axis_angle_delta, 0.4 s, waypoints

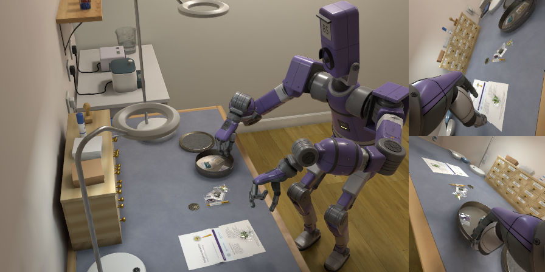R 516 -246 31, 0 6 -100, 100 2 0, 0, tips 15 38 124, 23 52 125, 6 53 125, -10 42 56. L 734 133 127, 37 22 -90, -50 87 1, 28, tips 15 -16 125, 15 -76 126, 6 -43 74, -10 -40 66. Camera 1547 762 1049, -56 -62 -54, -74 67 0

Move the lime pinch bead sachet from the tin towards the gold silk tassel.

right position: 0.8 1.8 0.0; rotation: 0.00 -0.01 -1.00 11.1; thumb: 0.1 1.1 -0.4; index: -0.1 -0.6 -0.3; middle: 0.0 -0.6 -0.3; ring: 0.0 -0.1 0.0
left position: 0.0 0.0 0.0; rotation: -0.55 0.23 0.80 0.7; gripper: 2.8; thumb: 0.0 0.0 0.0; middle: -0.1 0.0 0.0; ring: 0.0 0.0 0.0
